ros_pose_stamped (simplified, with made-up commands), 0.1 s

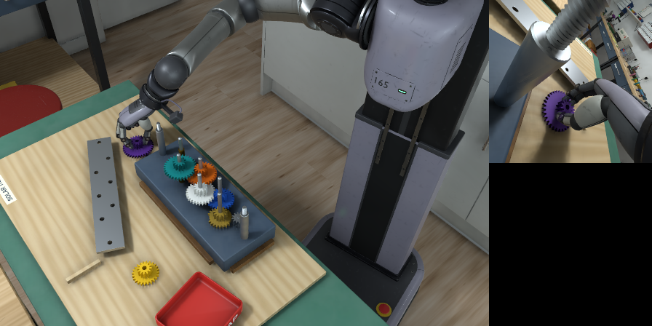R 407 -459 891, 0 0 -100, 74 -67 0, 18, tips 13 24 104, 21 54 105, 5 54 105, -8 36 47. Base. Camera 928 239 1730, -54 -40 -74, -60 80 1
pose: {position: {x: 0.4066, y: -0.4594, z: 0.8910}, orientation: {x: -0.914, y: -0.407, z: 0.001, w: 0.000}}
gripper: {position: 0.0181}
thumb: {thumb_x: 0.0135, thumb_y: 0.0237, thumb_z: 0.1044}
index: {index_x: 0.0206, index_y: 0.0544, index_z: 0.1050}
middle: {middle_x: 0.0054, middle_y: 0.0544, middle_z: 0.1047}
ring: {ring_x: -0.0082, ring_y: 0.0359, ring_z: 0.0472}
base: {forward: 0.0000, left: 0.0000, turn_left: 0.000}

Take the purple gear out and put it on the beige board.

pose: {position: {x: 0.4065, y: -0.4594, z: 0.8913}, orientation: {x: -0.914, y: -0.407, z: 0.002, w: 0.000}}
gripper: {position: 0.0033}
thumb: {thumb_x: 0.0149, thumb_y: 0.0375, thumb_z: 0.1002}
index: {index_x: 0.0188, index_y: 0.0465, index_z: 0.1023}
middle: {middle_x: 0.0054, middle_y: 0.0477, middle_z: 0.1019}
ring: {ring_x: -0.0082, ring_y: 0.0360, ring_z: 0.0472}
base: {forward: -0.0001, left: 0.0000, turn_left: 0.000}
